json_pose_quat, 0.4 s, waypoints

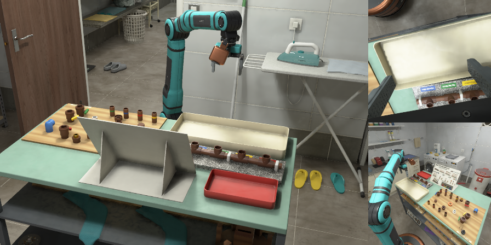R 498 393 1165, 0 0 -100, 0 100 0, 110. Base. Camera 2259 698 1811, -86 -24 -46, -28 96 2
{"arm": {"position": [0.498, 0.393, 1.165], "rotation": [0.001, 0.000, -1.000, 0.001], "gripper": 0.110}, "base": [0.000, 0.000, 0.000]}

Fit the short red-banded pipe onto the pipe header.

{"arm": {"rotation": [0.000, 0.000, -1.000, 0.000]}, "base": [0.013, 0.120, -0.220]}
